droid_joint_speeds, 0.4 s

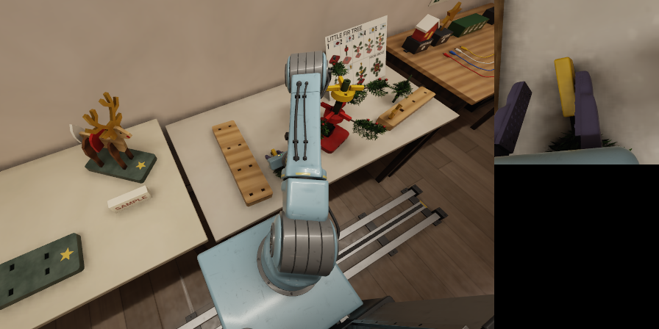R joints 32 69 -12 131 -9 -94 -155, 450 -223 36, 83 -1 -56, -1 -100 0, 44. Torso joints 535. Base. Camera 3 152 810, 49 -25 -83, -46 -89 0

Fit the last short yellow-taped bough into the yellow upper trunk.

[-0.03, 0.01, -0.02, -0.01, 0.02, -0.02, 0.04, 0.39, 0.002, 0.000, 0.000, 0.000]
